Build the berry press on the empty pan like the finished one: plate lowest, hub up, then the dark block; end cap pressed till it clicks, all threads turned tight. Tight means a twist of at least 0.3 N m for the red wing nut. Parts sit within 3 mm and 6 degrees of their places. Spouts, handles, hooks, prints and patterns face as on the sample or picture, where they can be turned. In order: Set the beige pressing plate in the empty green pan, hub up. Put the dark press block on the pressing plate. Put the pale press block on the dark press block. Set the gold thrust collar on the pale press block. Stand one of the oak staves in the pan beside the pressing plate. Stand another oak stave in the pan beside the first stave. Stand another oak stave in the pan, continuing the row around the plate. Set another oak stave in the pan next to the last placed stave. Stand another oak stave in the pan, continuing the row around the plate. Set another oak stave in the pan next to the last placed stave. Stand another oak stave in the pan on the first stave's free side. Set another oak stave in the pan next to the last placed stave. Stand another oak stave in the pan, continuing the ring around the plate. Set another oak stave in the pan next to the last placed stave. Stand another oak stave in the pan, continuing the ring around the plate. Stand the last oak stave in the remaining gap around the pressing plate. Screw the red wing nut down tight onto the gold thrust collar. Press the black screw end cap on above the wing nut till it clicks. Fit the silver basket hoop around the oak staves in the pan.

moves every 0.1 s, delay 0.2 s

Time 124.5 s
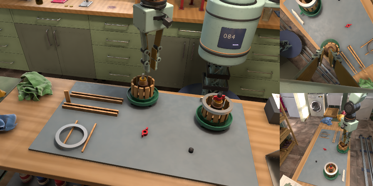C538 R508623455500600499418499443022e545432490

R444509493500483501500
R444510493499483501500
R444510493499482502500
R444510492499482502500
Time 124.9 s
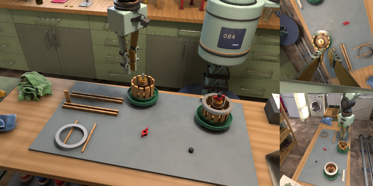C538 R487625452502600501436502424022e533440492

R445510493499483502500
R444511493499483502500
R444511493499483503500
R444510492499482503500
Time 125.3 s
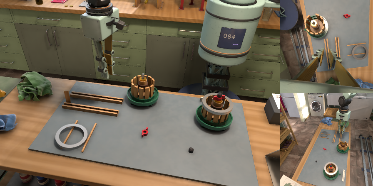C538 R464629449502600500457501410022e521451492

R444511492499482502500
R443511493499483502500
R450513493499484503500
R460516494499485503500
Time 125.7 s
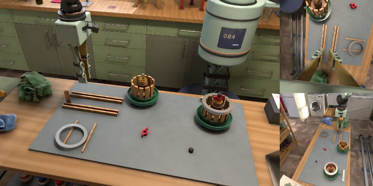C538 R441633446502600501482501402022e509465492

R473522496499488503500
R487525498499493503500
R497522499499497502500
R500515500499499502500
